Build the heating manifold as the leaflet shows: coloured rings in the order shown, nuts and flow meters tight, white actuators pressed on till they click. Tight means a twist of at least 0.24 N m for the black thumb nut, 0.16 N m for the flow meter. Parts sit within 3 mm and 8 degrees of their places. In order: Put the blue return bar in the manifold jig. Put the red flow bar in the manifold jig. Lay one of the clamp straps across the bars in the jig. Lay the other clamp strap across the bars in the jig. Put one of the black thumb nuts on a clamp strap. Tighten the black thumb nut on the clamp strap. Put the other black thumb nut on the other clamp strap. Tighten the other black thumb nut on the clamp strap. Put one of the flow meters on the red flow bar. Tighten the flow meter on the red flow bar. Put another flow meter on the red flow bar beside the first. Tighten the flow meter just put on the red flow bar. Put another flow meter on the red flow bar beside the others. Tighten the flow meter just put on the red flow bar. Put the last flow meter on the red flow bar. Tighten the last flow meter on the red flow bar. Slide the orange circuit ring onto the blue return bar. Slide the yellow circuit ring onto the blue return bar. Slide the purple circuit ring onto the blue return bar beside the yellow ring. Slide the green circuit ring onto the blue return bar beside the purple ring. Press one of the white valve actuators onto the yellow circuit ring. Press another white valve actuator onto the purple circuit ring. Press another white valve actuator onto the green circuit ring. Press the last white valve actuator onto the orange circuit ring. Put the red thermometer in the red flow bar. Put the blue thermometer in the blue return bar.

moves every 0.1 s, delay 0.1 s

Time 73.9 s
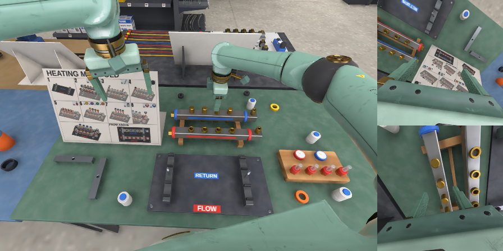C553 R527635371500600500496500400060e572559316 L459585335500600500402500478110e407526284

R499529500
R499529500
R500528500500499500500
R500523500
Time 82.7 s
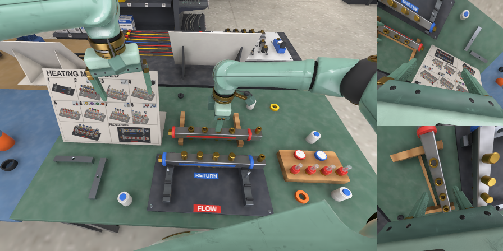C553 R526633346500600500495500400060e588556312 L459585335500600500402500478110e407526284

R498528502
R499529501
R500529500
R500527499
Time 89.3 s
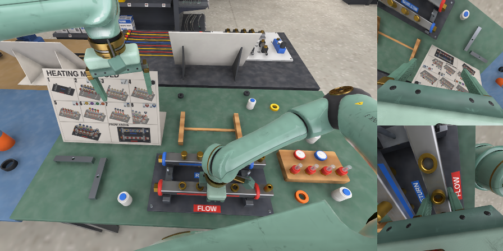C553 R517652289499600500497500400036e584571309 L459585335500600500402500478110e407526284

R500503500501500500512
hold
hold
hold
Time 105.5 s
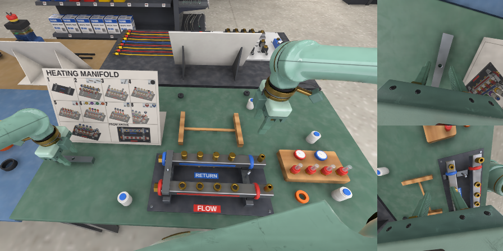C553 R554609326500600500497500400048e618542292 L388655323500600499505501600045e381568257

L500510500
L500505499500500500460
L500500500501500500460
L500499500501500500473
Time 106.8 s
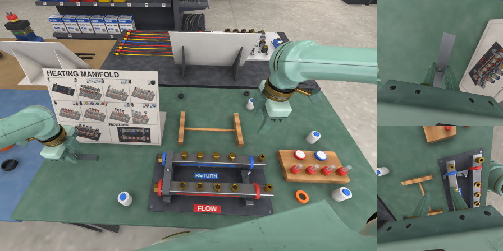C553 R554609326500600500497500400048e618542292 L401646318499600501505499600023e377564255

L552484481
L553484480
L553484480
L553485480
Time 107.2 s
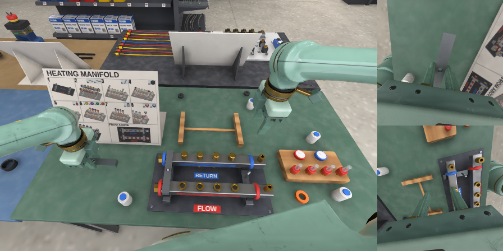C553 R554610326500600500497500400048e618542292 L423639310500600500505500600023e378562257

L554484481
L553484481
L553484480
L552484480
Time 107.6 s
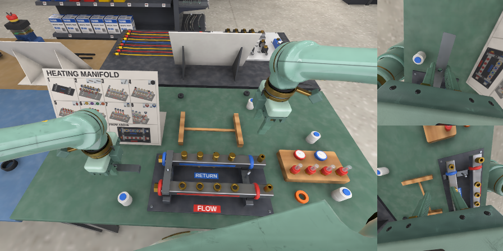C553 R554610326500600500497500400048e618542292 L445633301499600500505500600023e384561265

L551485481
L544486484500500499500
L535489487
L519494492
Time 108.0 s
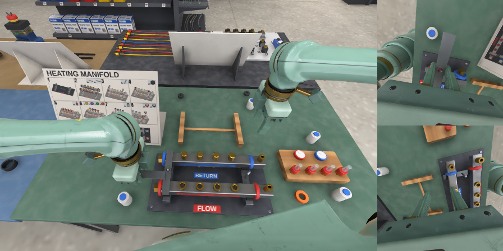C553 R554610326500600500497500400048e618542292 L466627293499600500505500600023e396559277

hold
hold
L499499500
hold
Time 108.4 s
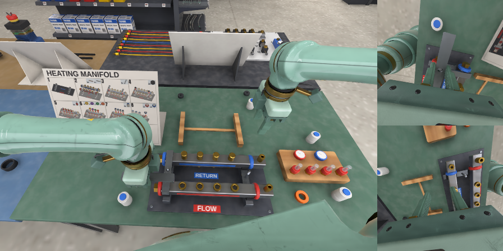C553 R554609326500600500497500400048e618542292 L471626291500600500505500600023e400559279

hold
B500500498
B501500492
B503501482
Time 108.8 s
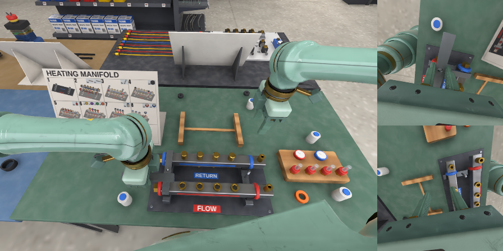C553 R554610326500600500497500400048e618542292 L471626291500600500505500600023e400559279

B504501473
B505501464
B506501456
B507502448
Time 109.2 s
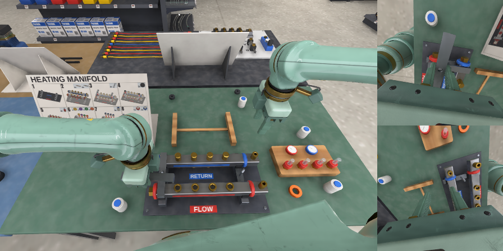C553 R554609326500600500497500400048e618542292 L471626291500600500505500600023e400559279

B508502440
B509502434
B510502428
B510502424
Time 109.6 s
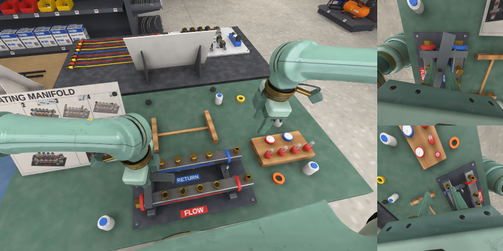C553 R554609326500600501497501400048e618542292 L471626291500600500505500600023e400559279

B510501420
B511502418
B511502418
B511502417
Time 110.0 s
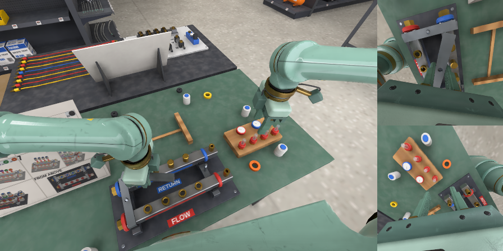C553 R554610326500600501497501400048e617542292 L471626291500600500505500600023e400559279

B511502418
B511502421
B510502425
B510502428
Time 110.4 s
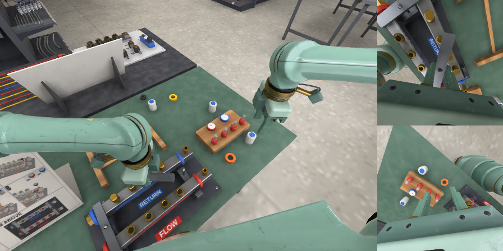C553 R554610326500600500497500400048e618542292 L471626291500600500505500600023e400559279

B509502435
B508501442
B507501448
B506501456
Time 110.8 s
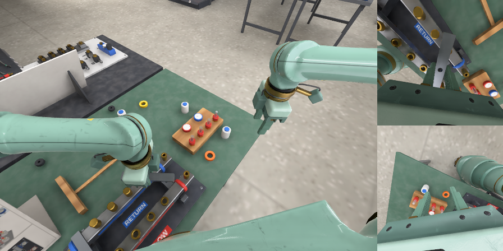C553 R554610326500600500497500400048e618542292 L471626291500600500505500600023e400559279

B505501464
B503501474
B502501484
B501500493
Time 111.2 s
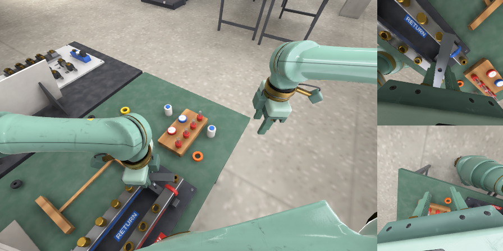C553 R554610326500600500497500400048e618542292 L471626291500600500505500600023e400559279

hold
hold
hold
L500502499500508500500
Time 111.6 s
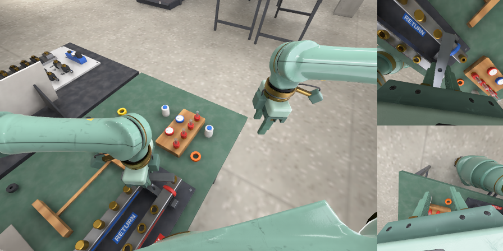C553 R554610326500600500497500400048e618542292 L471626291500600500505500600023e400559279

L500505499500515500500
L500506499500518500500
L499506499500518500500
L499506499500518500500
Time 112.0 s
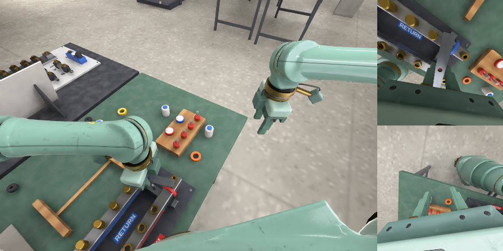C553 R554610326500600500497500400048e618542292 L471628291500600500527500596023e400561279

L500506499500518500500
L500506499500516500500
L500505499501513500500
L500504499501507500500
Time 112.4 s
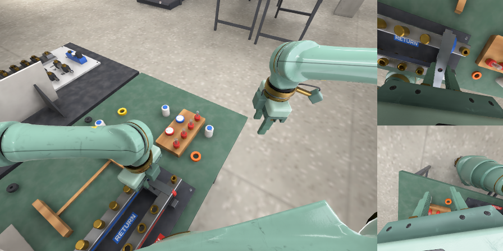C553 R554610326500600500497500400048e618542292 L471631291500600500550500587023e400563278

L500503499500502500500
hold
hold
hold
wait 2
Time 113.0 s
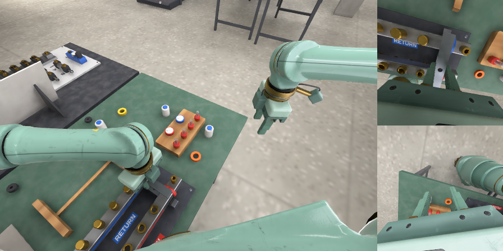C553 R554610326500600500497500400048e618542292 L471632291500600500553500585023e400565277

L501510500500501500500
L502520500500502500500
L502520500
L501514500
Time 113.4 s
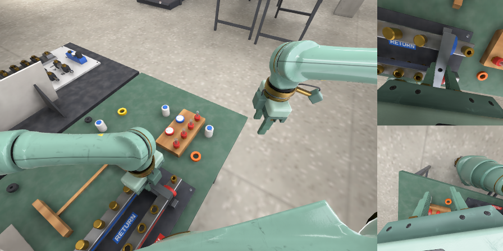C553 R554610326500600500497500400048e618542292 L471638291500600500555500584023e401568277

L500512499
L499511499
L499507499
hold
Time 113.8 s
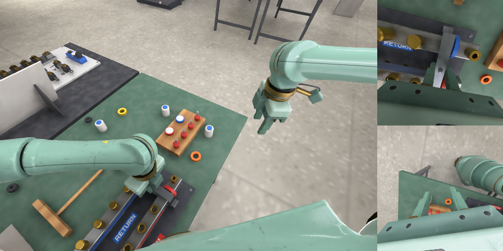C553 R554609326500600500497500400048e618542292 L471643291500600500555500584023e402572276

hold
L500501499500500500515
L500501499500500500512
hold
L500500500
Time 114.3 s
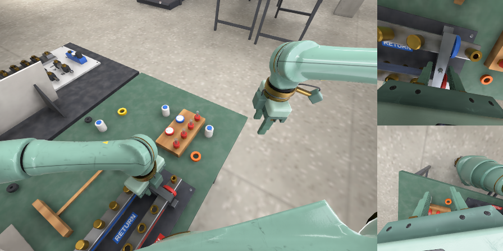C553 R554610326500600500497500400048e618542292 L471644291500600500555500584035e402572275

hold
hold
L500490500
L499479500500499500517
L493468500500495500500
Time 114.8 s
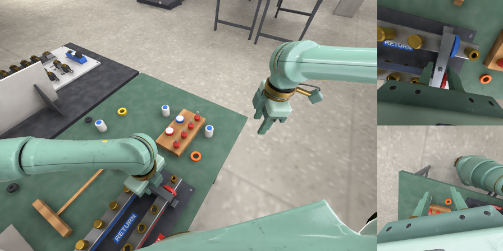C553 R554610326500600500497500400048e618542292 L471641291500600500554500584035e402571276

L484464500500492500500
L468475501500489500500e471482486
L453490501500486500500
L446500500499485500500
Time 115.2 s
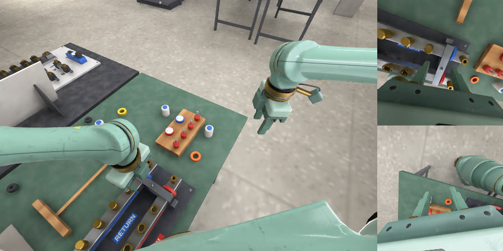C553 R554610326500600500497500400048e617542292 L461629291500600501543499590052e394562274

L446502500499485500500
L447503500500486501500
L447503501500486501500
L447503501500486501500
